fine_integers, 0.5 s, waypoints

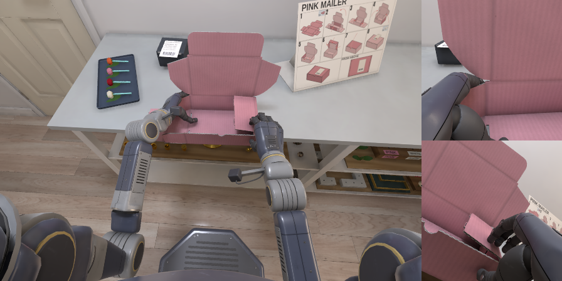R 445 -109 71, 63 12 -77, 78 -1 63, 44, tips 15 19 125, 21 77 125, 4 80 125, -12 75 122, -28 77 110. L 569 93 27, 35 -61 -71, -94 -23 -27, 68, tips 15 -6 123, 21 -90 125, 4 -89 125, -12 -90 122, -27 -91 108. Base. Camera 98 3 564, 53 3 -84, 5 -100 0
44508,-10856,7094,18336,18916,7744,4433,1517,1929,12455,2082,7706,12526,443,8017,12533,-1234,7477,12176,-2794,7699,10963,56878,9325,2698,20318,-17733,10550,6793,1477,-649,12269,2109,-8956,12510,365,-8930,12537,-1247,-8981,12157,-2731,-9149,10840,0,0,0

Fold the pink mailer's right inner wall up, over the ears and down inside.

44638,-10869,6974,18344,18919,7728,3837,1493,1967,12428,2162,7285,12533,333,7222,12470,-1231,7491,12173,-2789,7723,10962,56996,9331,2600,20313,-17759,10568,6843,675,-557,12239,2101,-8832,12555,361,-8947,12538,-1247,-8949,12160,-2723,-9145,10841,-10,-7,-3
